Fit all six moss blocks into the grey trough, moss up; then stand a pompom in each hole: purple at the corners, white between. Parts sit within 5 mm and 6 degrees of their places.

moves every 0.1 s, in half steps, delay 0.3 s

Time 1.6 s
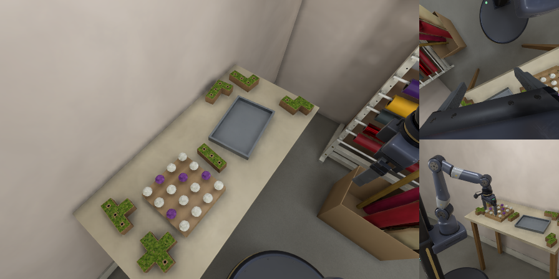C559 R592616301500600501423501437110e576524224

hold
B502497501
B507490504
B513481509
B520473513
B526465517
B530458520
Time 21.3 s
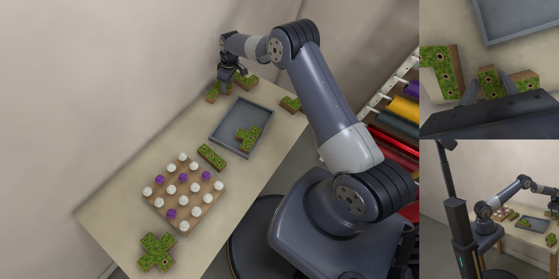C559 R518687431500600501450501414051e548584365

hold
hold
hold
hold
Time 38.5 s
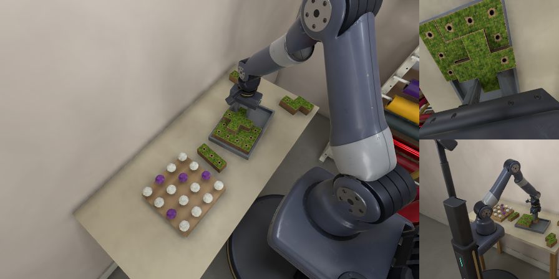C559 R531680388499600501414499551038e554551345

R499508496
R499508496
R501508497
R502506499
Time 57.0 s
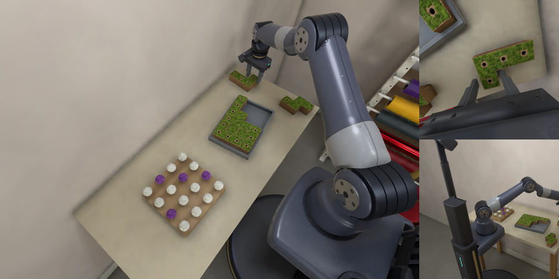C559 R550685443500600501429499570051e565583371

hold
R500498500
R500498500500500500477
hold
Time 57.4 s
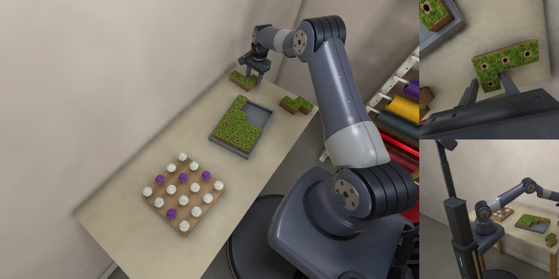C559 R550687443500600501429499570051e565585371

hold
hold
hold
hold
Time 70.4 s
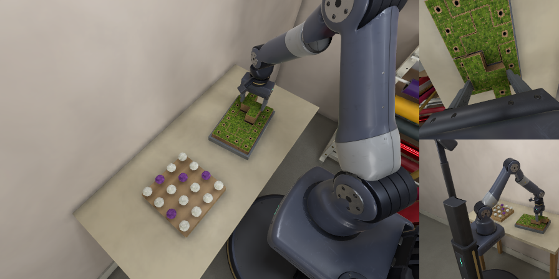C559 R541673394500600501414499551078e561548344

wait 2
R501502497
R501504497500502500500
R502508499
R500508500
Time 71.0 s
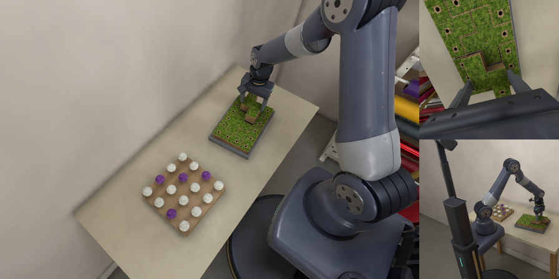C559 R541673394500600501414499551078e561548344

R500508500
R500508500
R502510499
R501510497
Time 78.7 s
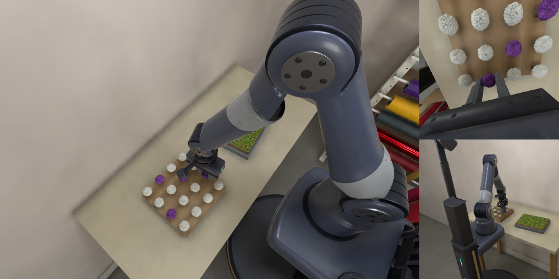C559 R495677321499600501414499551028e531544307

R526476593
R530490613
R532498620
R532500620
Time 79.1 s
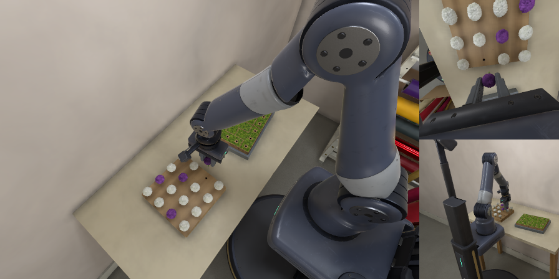C559 R498667331499600500414499551028e540538308

R529506606
R524510587
R515516558
R509520531
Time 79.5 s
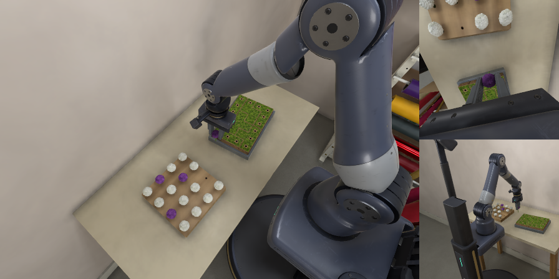C559 R505666357499600500414499551028e544540321

R505516513
R501510504
R499504498
R501502497
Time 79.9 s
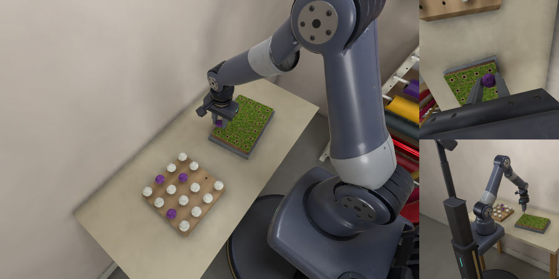C559 R508670368499600501414499551028e544544329

hold
hold
hold
R500500500
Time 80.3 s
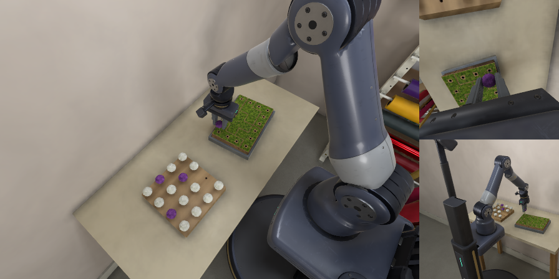C559 R508671368499600501414499551028e544545330

R500504500
R500508500
R500510500
R502508499
R501508497
R502508499
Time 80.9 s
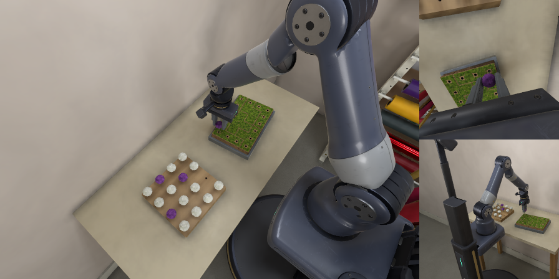C559 R508672368499600501414499551028e543546330

R502510499
R502508499
R502508499
R502510499
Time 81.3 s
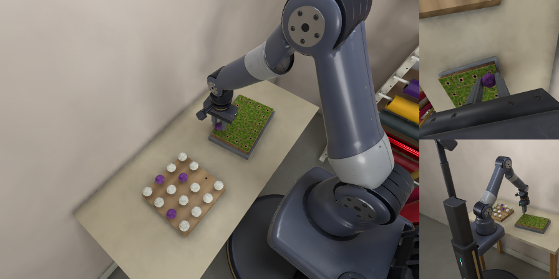C559 R508675368499600501414499551028e542547331

R502510499
R502508499
R502508499
R502506499500502500510
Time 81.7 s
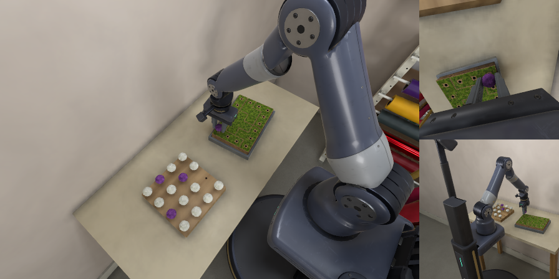C559 R508677368499600501414499551028e541548332

R502502499500502500509
hold
hold
hold
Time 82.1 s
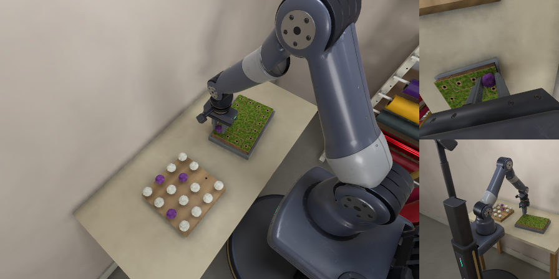C559 R508679368499600501414499552028e540549333

hold
hold
hold
hold
hold
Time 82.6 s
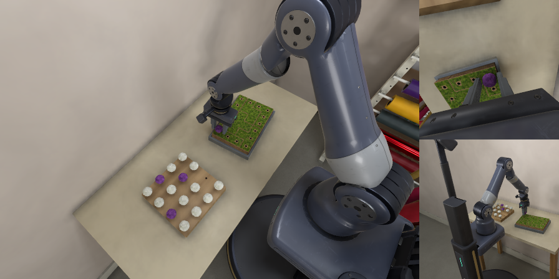C559 R508679368499600501415499552037e540550333

R500484500
R500468500
R501458497499498503500
R500458494498498501504
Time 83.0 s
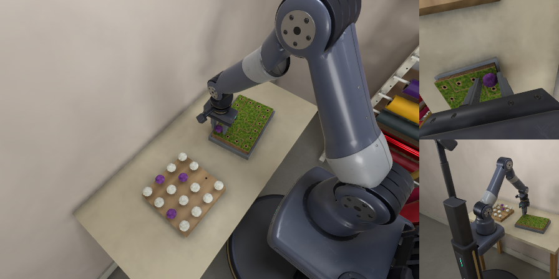C559 R508679368500600501415499552037e540550333

R488468479500500500500
R471480457
R457488431
R444494412
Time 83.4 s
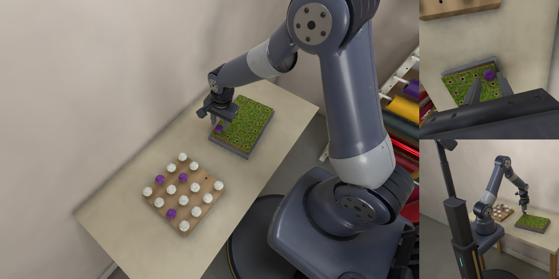C559 R508671368499600500414499551039e544545330

R437498400
R435500394
R432500393
R434502399
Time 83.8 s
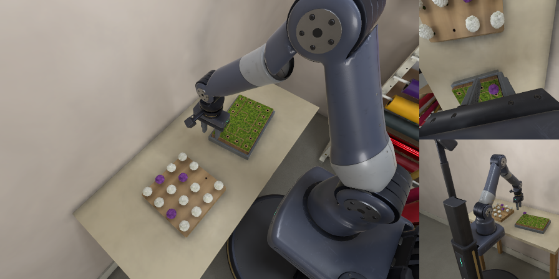C559 R498668354499600501414499551041e540543321

R443510410
R454518428
R472526455
R485528478
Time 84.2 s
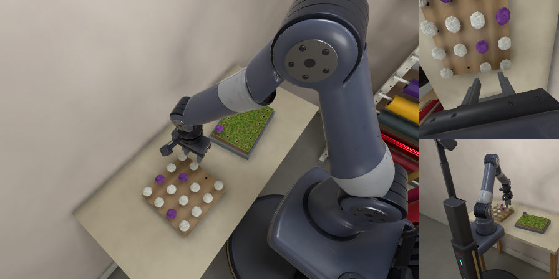C559 R483668331499600501414499551041e532543309

R495522493
R500510500
R503504501
hold
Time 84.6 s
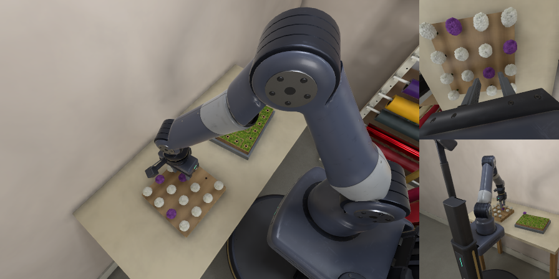C559 R476673320499600501414499551041e525547304

hold
hold
R504510500
R504522500
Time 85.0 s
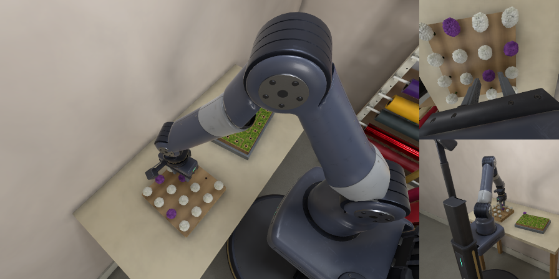C559 R475675320499600500414499551041e524548305

R502528499
R502526499500502500500
R503518501
R503508501
hold
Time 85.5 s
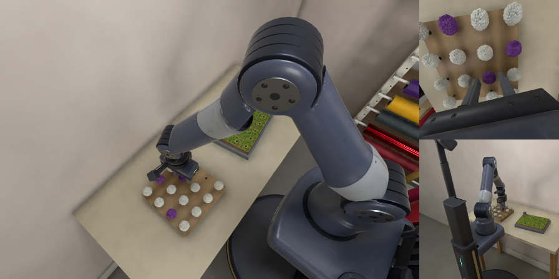C559 R475679320499600500414499551041e522551305

hold
R502498499500500500478
hold
hold
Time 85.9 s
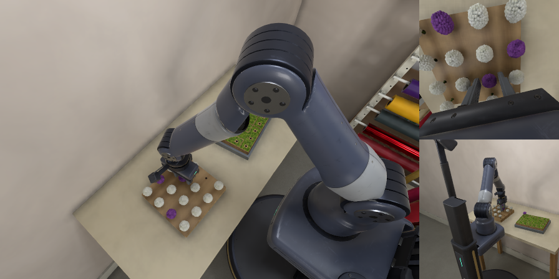C559 R476682320499600500415499552041e521552306

hold
hold
hold
R503482501
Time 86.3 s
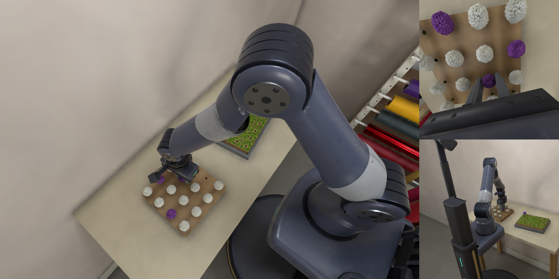C559 R476682320499600500415499552029e521552306

R503462501498498501500
R503438503
R509420512
R524424536
R542442566
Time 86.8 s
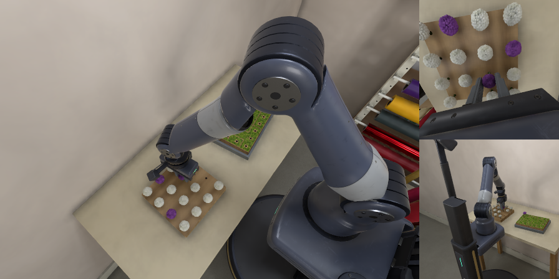C559 R476677320499600500414499551028e523550305

R557466590
R567486605
R571496610
R573498614
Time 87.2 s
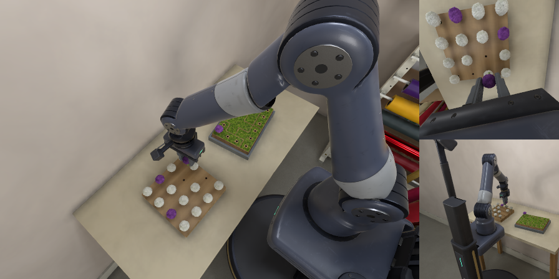C559 R482662330498600500414499551028e534541307

R573500614
R569500611
R571500614
R573500614
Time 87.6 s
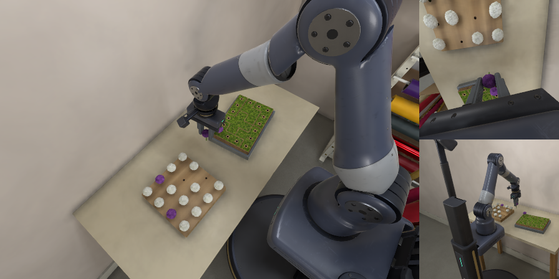C559 R498661354498600499414499551028e542540318

R570500613
R570500613
R569502611
R567506605504500499500
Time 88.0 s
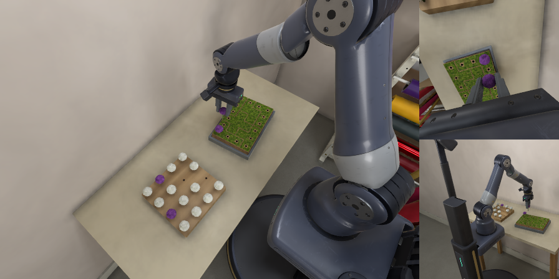C559 R513661379499600499414499551028e549542330

R557516590
R544526571
R527536543
R513538518
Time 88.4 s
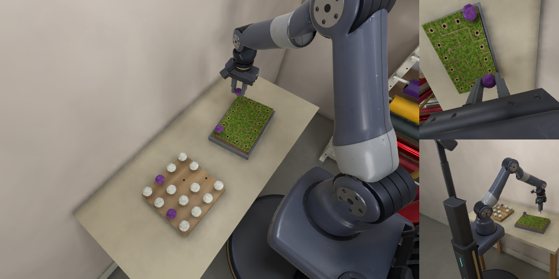C559 R528662402499600500414499551028e556548342

R504526505
R502510499
R501502497
hold
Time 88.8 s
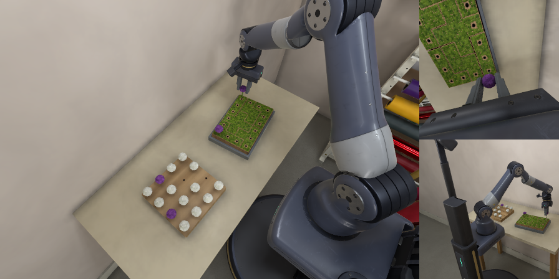C559 R533670411500600501414499551028e558555351

R499500498
hold
hold
R502500499
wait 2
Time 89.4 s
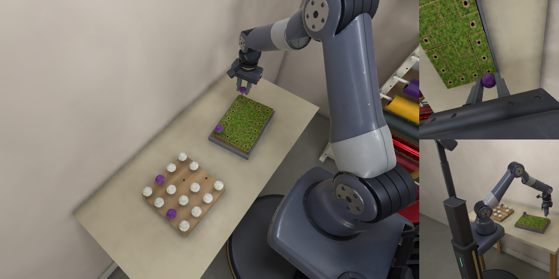C559 R533671411499600501414499551028e557556351

hold
hold
R501498497
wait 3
R501502497
R501506497
R502510499
R502510499
R502508499
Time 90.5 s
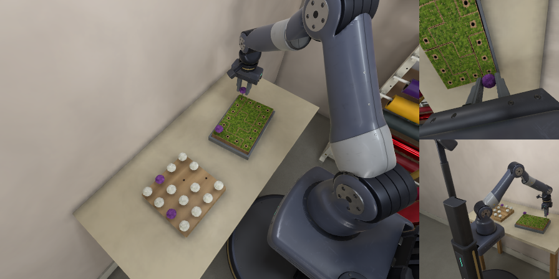C559 R533671410499600501414499551028e557556351

R501508497
R501508497
R502508499
R502510499
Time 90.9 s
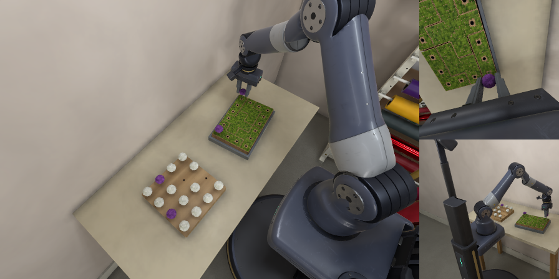C559 R533674411499600501414499551028e557557352

R502510499
R499510498
R499508498
R502508499
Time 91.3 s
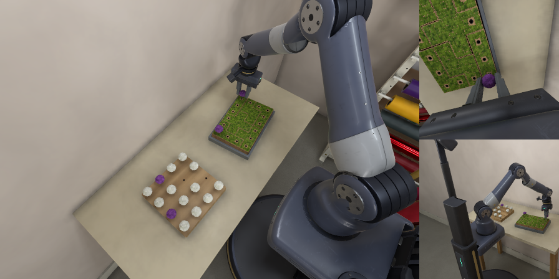C559 R533676410499600501414499551028e557558353

R502508499500500500510
R502504499500502500509
hold
hold
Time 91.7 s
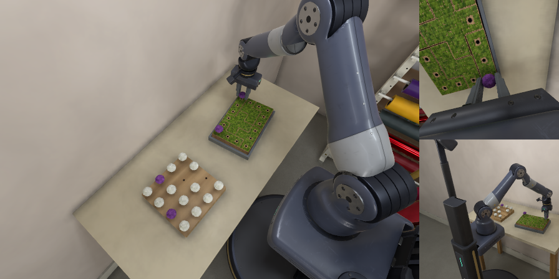C559 R533678410500600501414499551028e556560354

hold
hold
R499482498500498500500
R499466498
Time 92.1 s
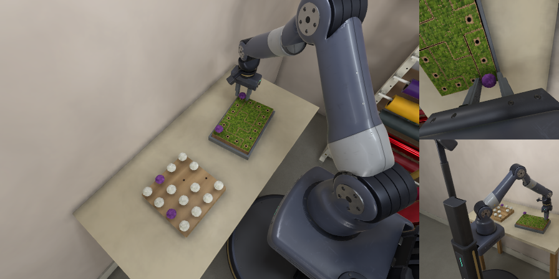C559 R534679411500600501415499552037e556560355

R500458496
R497458493500500500504
R482466475
R463480454
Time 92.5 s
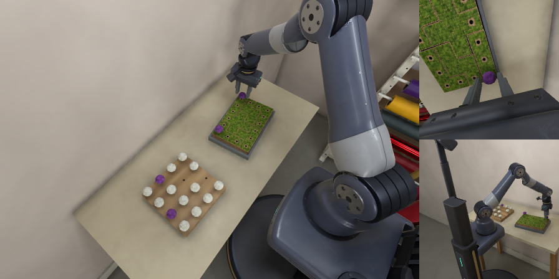C559 R533674410500600501414499551037e557558353

R444490431
R429494413
R420496400
R416498397
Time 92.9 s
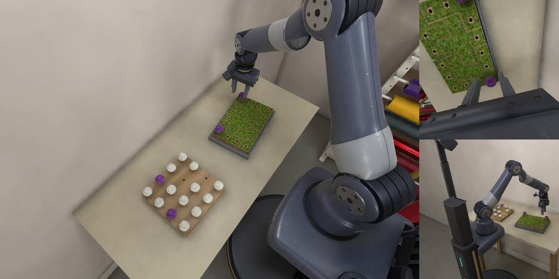C559 R528668403500600501414499551041e556553348

R416500397
R416500397
R416498397
R419498398
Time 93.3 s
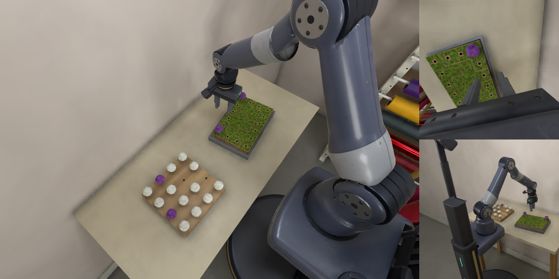C559 R509668382500600501414499551041e547548337

R416498397
R416500397
R417500399
R417498399
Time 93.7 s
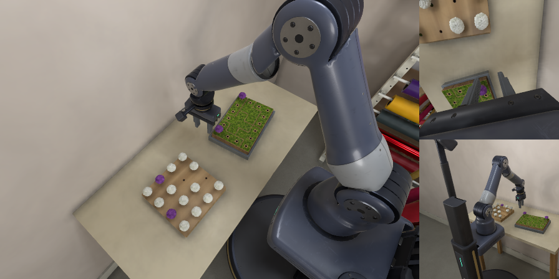C559 R491668360500600501414499551041e537547325

R419498398
R420502400
R429510413
R444518431
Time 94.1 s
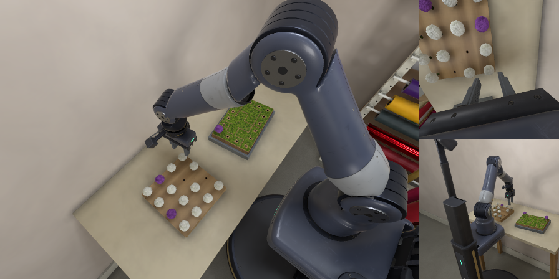C559 R472668337500600501414499551041e528549314

R466524455
R483528477
R495520491
R500510500499500503500
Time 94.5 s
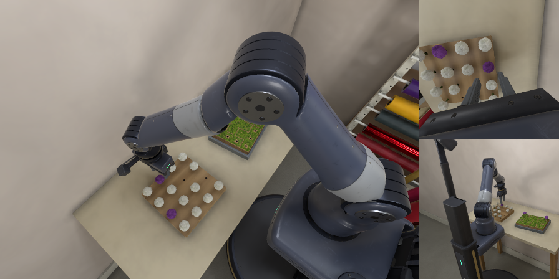C559 R457671319500600501414499551041e519554304

hold
R503500501
R503500501
hold
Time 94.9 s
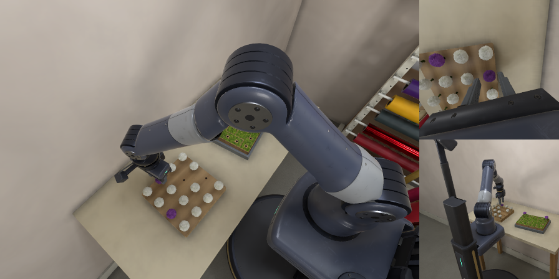C559 R455675317499600500414499552041e516557303

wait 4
R503498501
hold
hold
R503508501
R504518500
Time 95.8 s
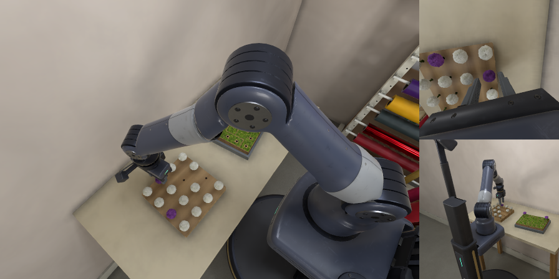C559 R456675318499600500414499551041e515557303

R503526501
R503526501
R503518501
R503508501
hold
